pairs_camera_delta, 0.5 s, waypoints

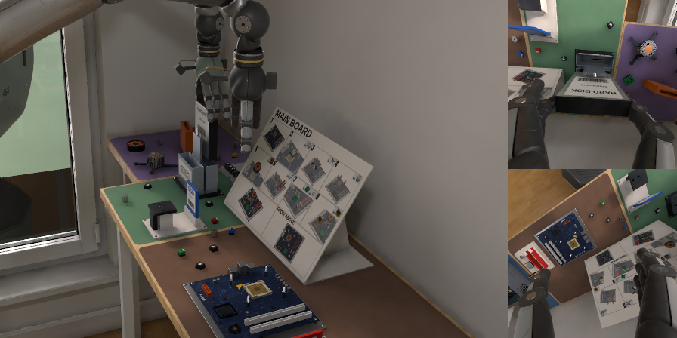R -17 -72 1320, -4 91 42, -2 -42 91, 126, tips 0 -75 145, 23 74 147, 0 74 147, -23 74 147. L -127 -169 1745, -5 91 41, -44 -39 81, 94, tips 0 58 145, 23 -78 145, 0 -54 147, -23 -79 145. Base. Camera 818, 4 -91 -42

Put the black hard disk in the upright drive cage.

R: position x=+0 y=+0 z=+0 index index_x=+0 index_y=+0 index_z=+0 middle middle_x=+0 middle_y=+0 middle_z=+0 ring ring_x=+0 ring_y=+0 ring_z=+0 | L: position x=-4 y=+8 z=+4 rotation rx=+0.0 ry=-0.2 rz=+0.5 grip=-15 thumb thumb_x=+0 thumb_y=-39 thumb_z=-4 index index_x=+0 index_y=-1 index_z=+0 middle middle_x=+0 middle_y=+59 middle_z=-15 ring ring_x=+0 ring_y=-1 ring_z=+0 | base forward=+0 left=+0 turn_left=+0.0
